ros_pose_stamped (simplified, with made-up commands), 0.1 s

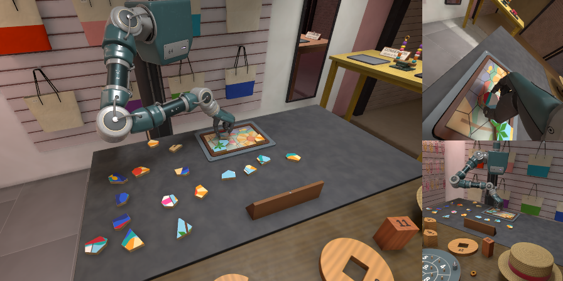R 328 44 38, -1 -1 -100, 50 87 -1, 21, tips 16 21 124, 15 70 125, 6 44 65, -10 42 58, -22 41 53. Base. Camera 807 -601 562, -53 62 -58, 77 64 -3
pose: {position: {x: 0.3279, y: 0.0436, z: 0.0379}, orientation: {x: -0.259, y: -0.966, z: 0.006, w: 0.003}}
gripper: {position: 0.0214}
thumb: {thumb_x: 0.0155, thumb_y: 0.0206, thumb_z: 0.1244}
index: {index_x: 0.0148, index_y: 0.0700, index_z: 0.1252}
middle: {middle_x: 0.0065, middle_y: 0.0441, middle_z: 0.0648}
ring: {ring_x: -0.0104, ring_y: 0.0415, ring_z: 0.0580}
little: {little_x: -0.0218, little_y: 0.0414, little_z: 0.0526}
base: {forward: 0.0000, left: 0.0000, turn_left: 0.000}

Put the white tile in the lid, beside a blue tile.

pose: {position: {x: 0.3276, y: 0.0432, z: 0.0327}, orientation: {x: -0.259, y: -0.966, z: 0.006, w: 0.003}}
gripper: {position: 0.0068}
thumb: {thumb_x: 0.0160, thumb_y: 0.0280, thumb_z: 0.1233}
index: {index_x: 0.0155, index_y: 0.0624, index_z: 0.1245}
middle: {middle_x: 0.0065, middle_y: 0.0441, middle_z: 0.0647}
ring: {ring_x: -0.0106, ring_y: 0.0417, ring_z: 0.0579}
little: {little_x: -0.0215, little_y: 0.0415, little_z: 0.0525}
base: {forward: -0.0002, left: 0.0001, turn_left: 0.000}
